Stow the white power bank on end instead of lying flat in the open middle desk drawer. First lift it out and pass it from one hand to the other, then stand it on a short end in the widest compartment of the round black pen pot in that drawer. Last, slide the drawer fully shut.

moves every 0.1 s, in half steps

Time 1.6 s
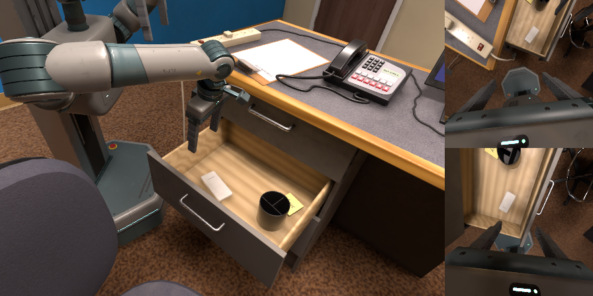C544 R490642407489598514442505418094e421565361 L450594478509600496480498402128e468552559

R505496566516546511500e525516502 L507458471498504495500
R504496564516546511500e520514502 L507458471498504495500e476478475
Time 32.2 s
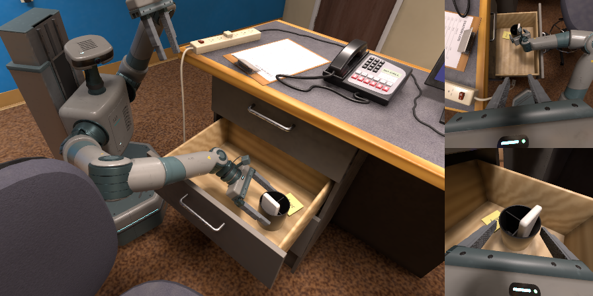C544 R550709395577559474468500405122e435637364 L462605458533592478445500417050e441595539

R414432529e445464484
R421438528
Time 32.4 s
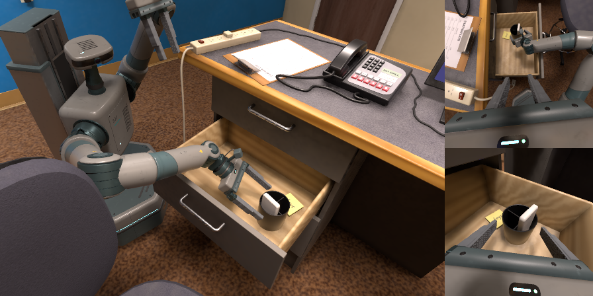C544 R543703397577558474468500405122e430634363 L462605458533592478445500417050e441595539

R435450522
R450460518
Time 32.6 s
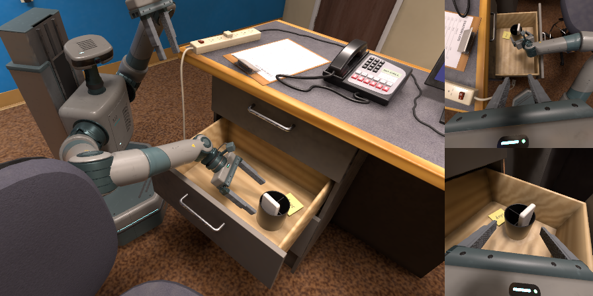C544 R538699399577558474468500405122e427632362 L462605458533592478445500417050e441595539

R467474513
hold
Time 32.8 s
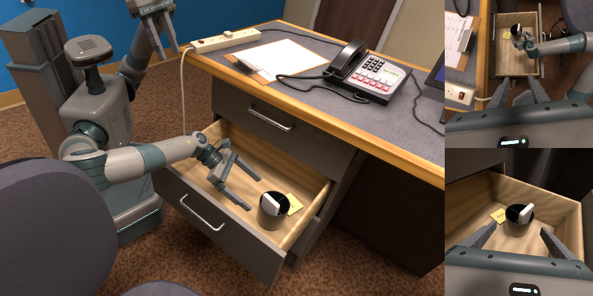C544 R535697399577559474468500405122e425630361 L462605458533592478445500417050e441595539

hold
hold
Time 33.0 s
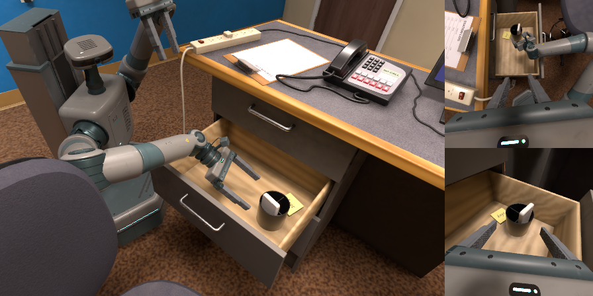C544 R534696400577559474468500405122e424630361 L462605458533592478445500417050e441595539

hold
R470476501504500504460
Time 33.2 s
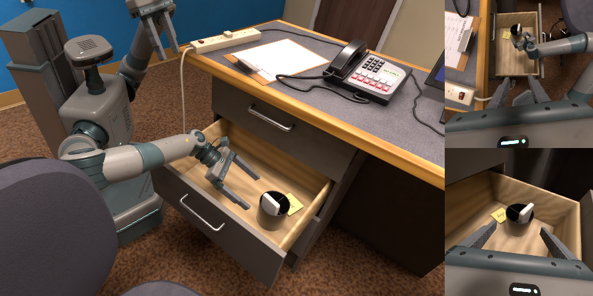C544 R534696400577559474468500405122e424630361 L462605458533592478445500417050e441595539

R439454501510502507460
R408430501514502511460
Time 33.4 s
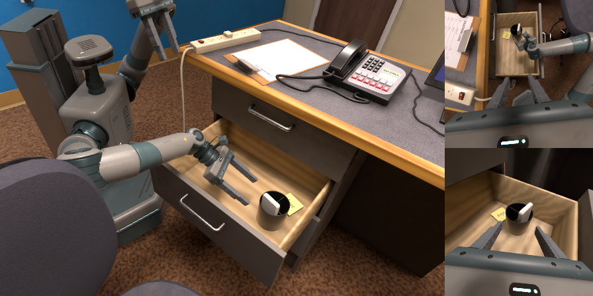C544 R531694400576560475468501405082e421629360 L463605458533592478445500417050e441595539

R390418500517502514460
R380416498518500516460e388490461
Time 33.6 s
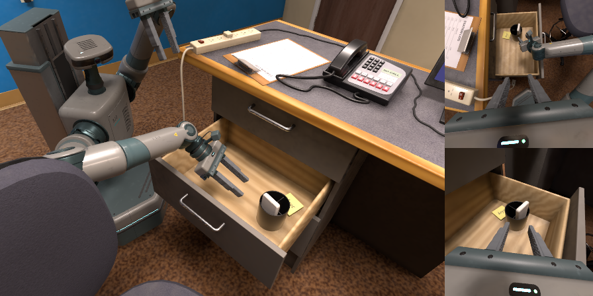C544 R523688400574564477467504406042e413626358 L462605458533592478445500417050e441595539

R373418497520500517460e387502457
R366424492521500518473e388516456
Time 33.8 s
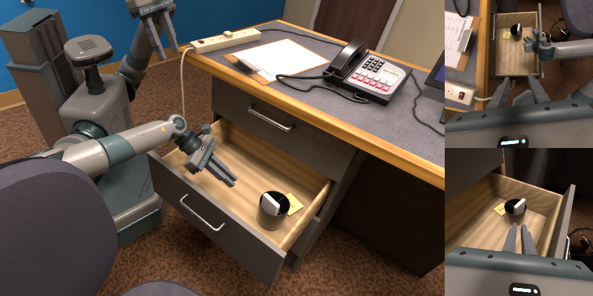C544 R513682399571568481467508406000e404626355 L462605458533592478445500417050e441595539

R361430491523500520500e391524456
R357438487523500520500e394536456
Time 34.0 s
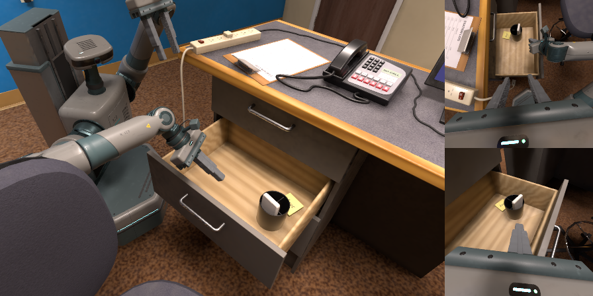C544 R503676399568572484466512407000e395628351 L462605458533592478445500417050e441595539

R354446484523502520500e400546456
R352450481523502520500e407554457
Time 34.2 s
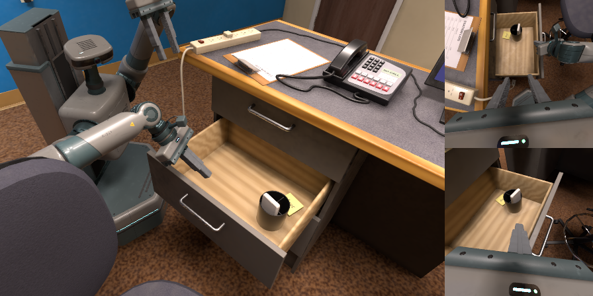C544 R493672397564576489465516407000e387631348 L462605458533592478445500417050e441595539

R353456480523502520500e414560459
R356470477523500520500e422570459
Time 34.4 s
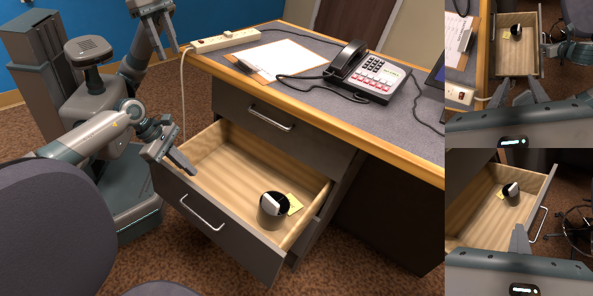C544 R481668396561579493464520409000e380635345 L462605458533592478445500417050e441595539

R364490477521500518500e437582459
R393536477516500516500
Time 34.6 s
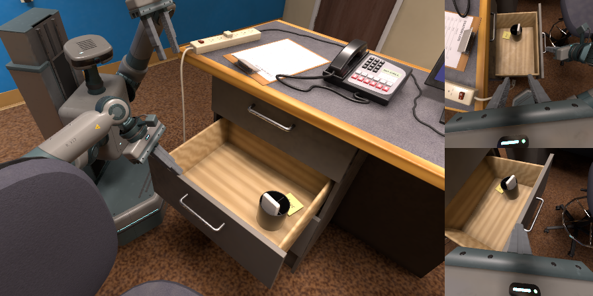C544 R471667394557582498463523410000e374641341 L462605458533592478445500417050e441595539

R427580480
R463612491
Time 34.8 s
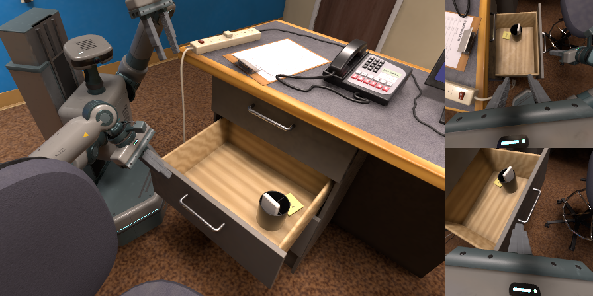C544 R464671392554584501463525411000e371649338 L462605458533592478445500417050e441595539

R493620507
R518602530
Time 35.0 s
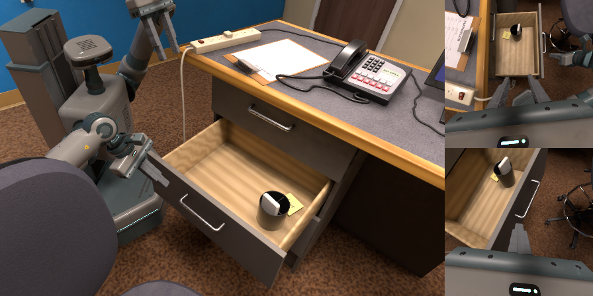C544 R462681391554584501462525411000e371656335 L462605458533592478445500417050e441595539

R537576548500498500500 L497498503
R546546561500494500500e542450517
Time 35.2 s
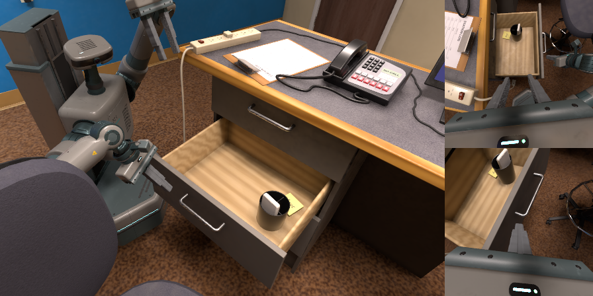C544 R465688394553585501462525411000e373655335 L462605458533592478445500417050e441595539

R555522569501488499500
R568508582500480497500
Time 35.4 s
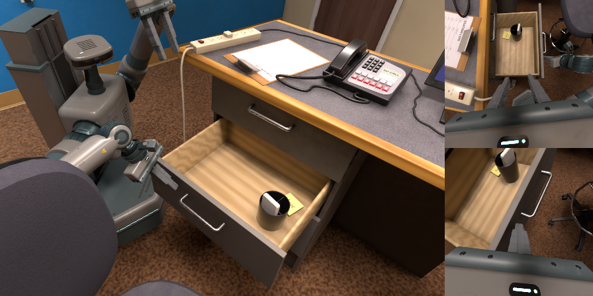C544 R468690399553585502464525410000e376650337 L462605458533592478445500417050e441595539

R583502598503474494500
R594502612503468494500
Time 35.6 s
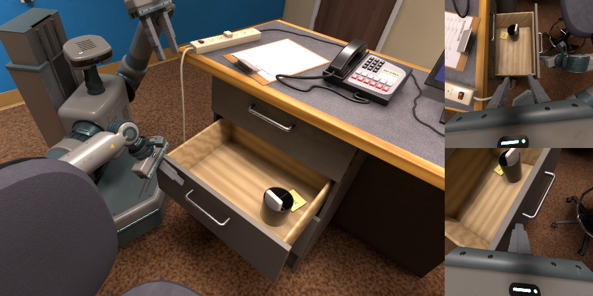C544 R474690405554584505469525408000e381644340 L462605457533592478445500417050e441595539

R600502620503464494500e603424553
R600500623503462494500
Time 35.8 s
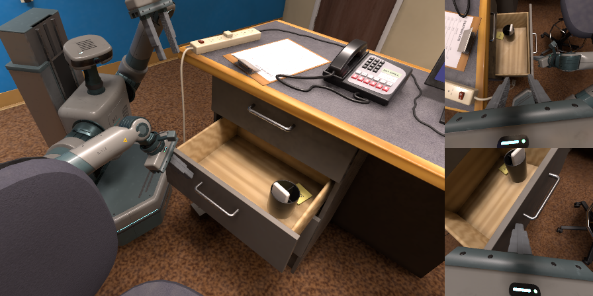C544 R481691413555583510477526406000e388637344 L462605458533592478445500417050e441595539

R599500622503462494500 L499498501
R599500622503462494500
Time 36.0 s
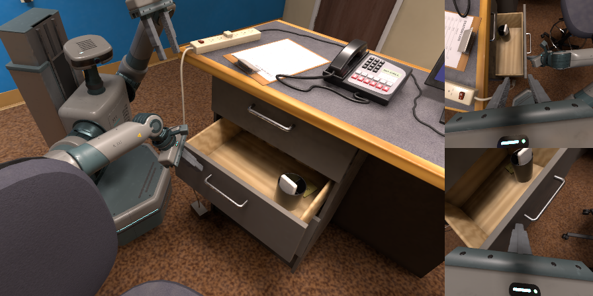C544 R487691420555583514484526405000e396632349 L462605458533592478445500417050e441595539

R597500623503462494500
R599500625503462494500e620478561
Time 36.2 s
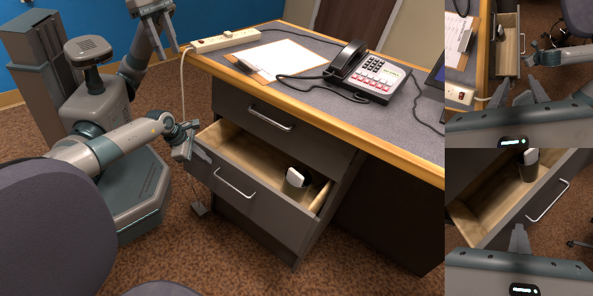C544 R496691430554582520495527404000e404628354 L462605457533592478445500417050e441595539

R599500625504462496500
R594498623506462494500
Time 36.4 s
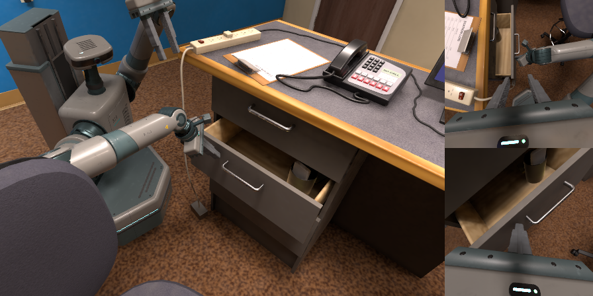C544 R504691439552581526505527404000e413626358 L462605457533592478445500417050e441595539

R589498618506464494500
R576498602503468494500
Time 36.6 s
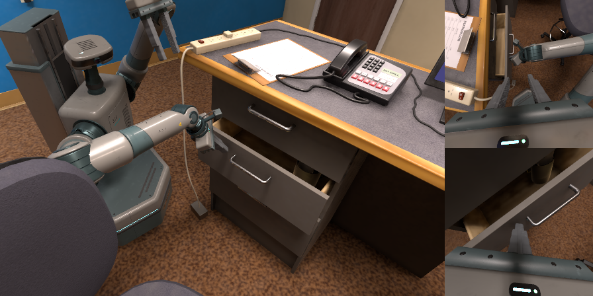C544 R509691445551581530511528405000e422626363 L462605457533592478445500417050e441595539

R562498588503474494500
R548498571501482496500
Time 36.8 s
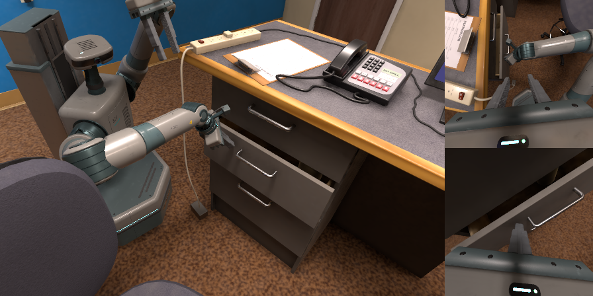C544 R517691453549580535520528406000e428626367 L462605457533592478445500417050e441595539

R539496560503486497500
R534496551
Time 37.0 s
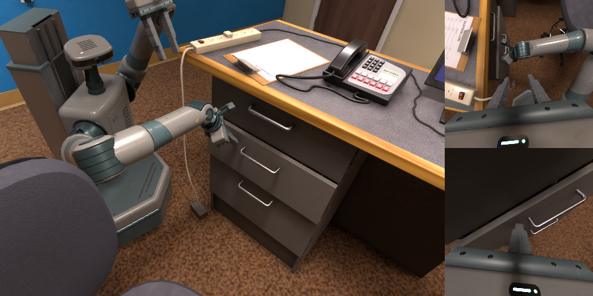C544 R520691457548579537524529407000e432626370 L462605457533592478445500417050e441595539

R530496547501490499500
R520496537
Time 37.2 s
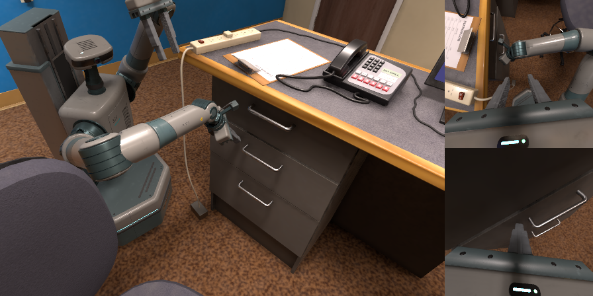C544 R522691460548579538525529408000e434626372 L462605457533592478445500417050e441595539

hold
R511496525
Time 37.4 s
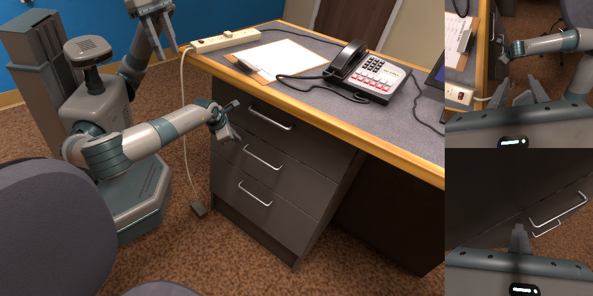C544 R522691460547580538526528408000e435627373 L462605457533592478445500417050e441595539

R511496525 L501500507
L501500507
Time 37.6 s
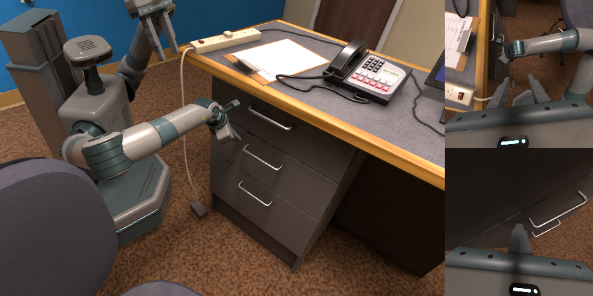C544 R522691460547580537526528408000e435627373 L462605457533592478445500417050e441595539

hold
hold
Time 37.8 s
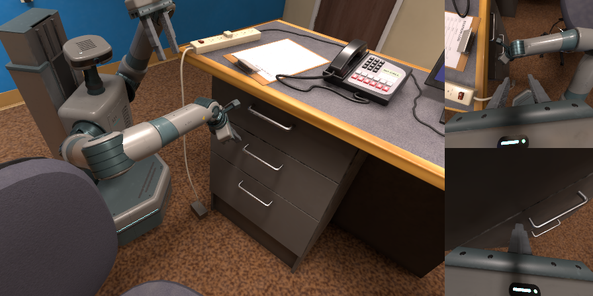C544 R522691460546580537526528408000e435626373 L462605457533592478445500417050e441595539

R492486506 L500498506
R469476483504498496540
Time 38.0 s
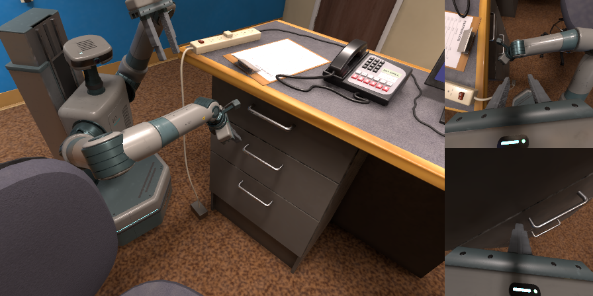C544 R522691460546580537526528408000e435626373 L462605457533592478445500417050e441595539

R445462456504498496540e438520432
R420448439507496496540e415524418
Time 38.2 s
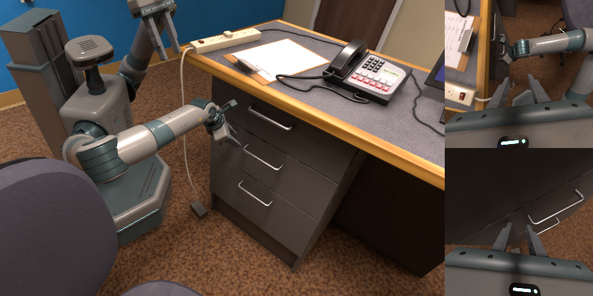C544 R519688458547579539528529408052e432627370 L463605458533592478445499416050e441595540

R416448423503498497540e411528416
R421456417
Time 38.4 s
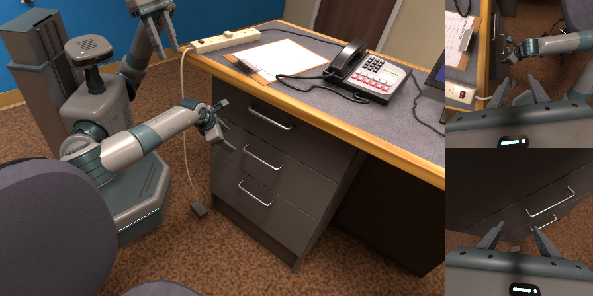C544 R512684451548578540528529409080e425629363 L462604458533592478445500417050e441595540

R435464432
R452470449
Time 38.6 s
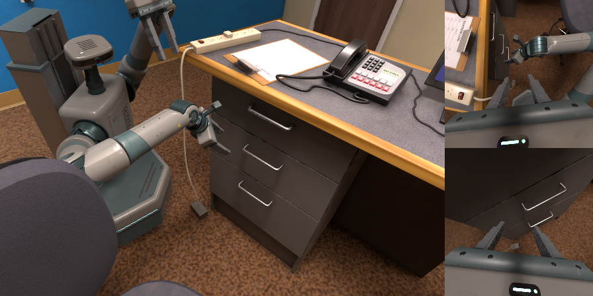C544 R507682445548578540528529409080e418631358 L462605457533592478445500417050e440595539

R470480470
R484488487
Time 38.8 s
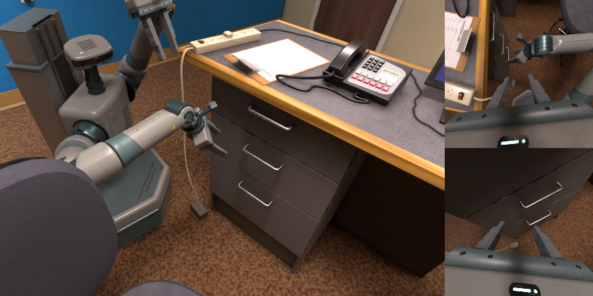C544 R505680443548578540528529409080e415632355 L462605457533592478445500417050e441595539

hold
R499496504
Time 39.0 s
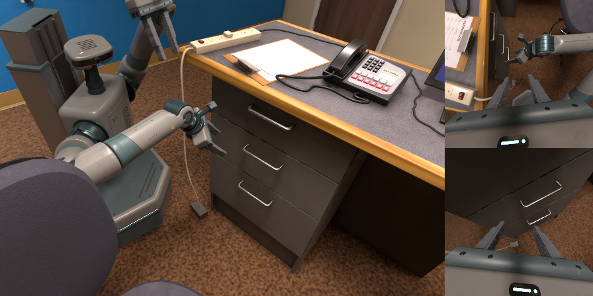C544 R504680443547578540528529409080e414632355 L462605457533592478445500417050e441595539

hold
R500498503
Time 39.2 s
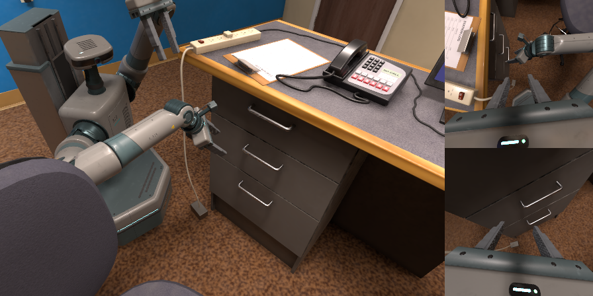C544 R504680443547579540528529409080e414632355 L462605457533592478445500417050e441595539

hold
hold
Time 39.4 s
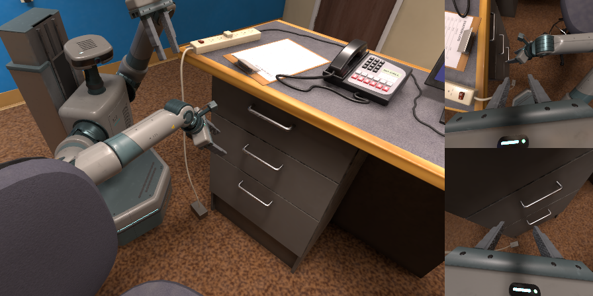C544 R504680443547579540528529409080e414632355 L462605458533592478445500417050e441595539

hold
hold
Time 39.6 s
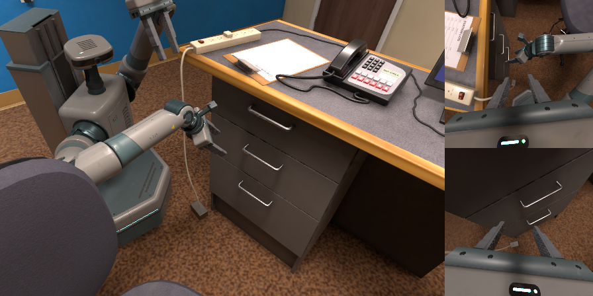C544 R504680443547579540528529409080e414632355 L462605458533592478445500417050e441595539

hold
hold
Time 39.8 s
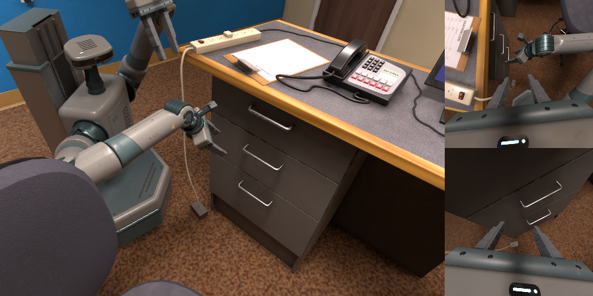C544 R504680443547579540528529409080e414632355 L462605458533592478445500417050e441595539

done
